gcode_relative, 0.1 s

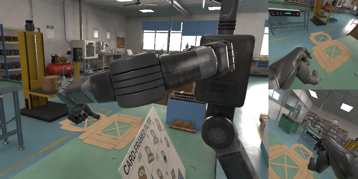R 436 -195 275, 41 33 -85, 82 28 50, 15, tips 17 25 106, 17 67 108, 6 43 74, -10 40 66, -22 39 60. L 446 255 200, -28 -64 -72, -96 22 19, 28, tips 16 -17 107, 16 -77 107, 6 -43 74, -10 -40 66, -22 -39 60. Base. Camera -7 856 502, 40 -89 -23, -91 -41 4

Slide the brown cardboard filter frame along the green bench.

T1 G91 G1 X4.8 Y11.6 Z-17.2 A-0.7 B0.8 C1.2 S12.9
T1 M100 (thumb) 0.0 1.3 -1.1
T1 M100 (index) 0.1 -1.6 -1.2
T2 G91 G1 X13.5 Y-8.2 Z-14.0 A-0.8 B3.2 C3.3 S28.4
T2 M100 (little) -0.3 0.0 -1.2
